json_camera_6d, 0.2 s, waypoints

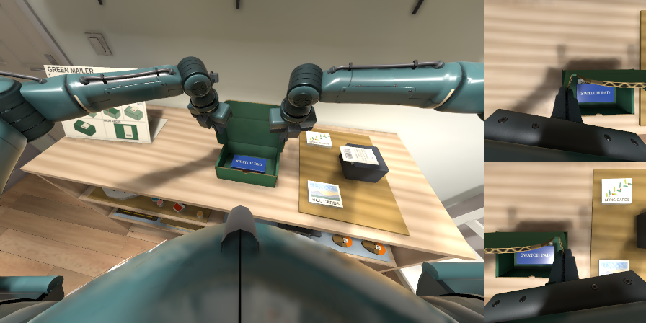R 131 -76 511, 4 34 94, 100 -5 -3, 2. L -77 -107 538, 12 34 93, 91 34 -24, 2. Base. Head -1 49. Camera 513, 0 -65 -76
{"right": {"position": [0.131, -0.076, 0.511], "rotation": [-0.033, -0.940, 0.339, 0.998, -0.046, -0.031], "gripper": 0.002}, "left": {"position": [-0.077, -0.107, 0.538], "rotation": [0.404, -0.874, 0.270, 0.907, 0.345, -0.241], "gripper": 0.002}, "base": [0.000, 0.000, 0.000], "head": [-0.009, 0.864]}

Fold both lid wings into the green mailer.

{"right": {"position": [0.118, -0.058, 0.511], "rotation": [0.174, -0.972, 0.157, 0.977, 0.151, -0.149], "gripper": 0.005}, "left": {"position": [-0.071, -0.084, 0.536], "rotation": [0.170, -0.973, 0.158, 0.980, 0.149, -0.134], "gripper": 0.005}, "base": [0.000, 0.000, 0.000], "head": [-0.009, 0.864]}
